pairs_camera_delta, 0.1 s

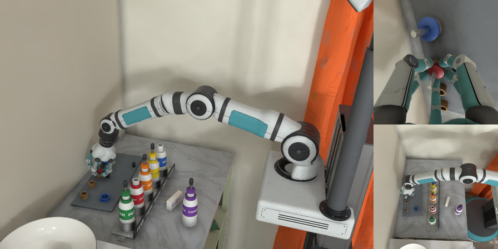R -376 196 1647, -31 80 52, 25 59 -77, 27, tips 0 -21 147, 22 -7 146, 14 19 147, -12 17 146, -20 -6 147. Base. Camera 995, 4 -88 -46

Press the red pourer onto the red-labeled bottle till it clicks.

position x=+1 y=-21 z=-13 grip=-15 thumb thumb_x=+0 thumb_y=+12 thumb_z=-5 index index_x=-15 index_y=+4 index_z=-7 middle middle_x=-10 middle_y=-14 middle_z=-9 ring ring_x=+9 ring_y=-12 ring_z=-8 little little_x=+16 little_y=+5 little_z=-8 | base forward=+0 left=+0 turn_left=+0.0
